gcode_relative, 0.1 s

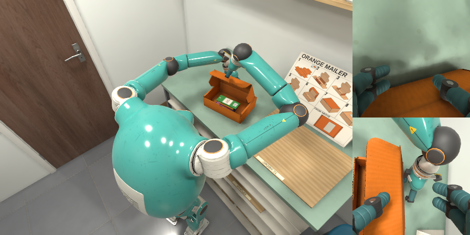R 521 1 286, 47 43 -77, 86 -1 51, 59, tips 0 -39 145, 12 38 146, -12 38 147. L 632 21 61, 16 -31 -94, -22 -94 27, 59, tips 0 39 146, 12 -37 147, -12 -38 146. Base. Camera -281 -439 979, 43 50 -75, 65 -75 -12

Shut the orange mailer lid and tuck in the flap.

T1 G91 G1 X-4.5 Y0.1 Z-8.8 A0.0 B0.0 C0.0 S59.7
T2 G91 G1 X-2.6 Y0.1 Z-0.2 A0.0 B0.0 C0.0 S59.8
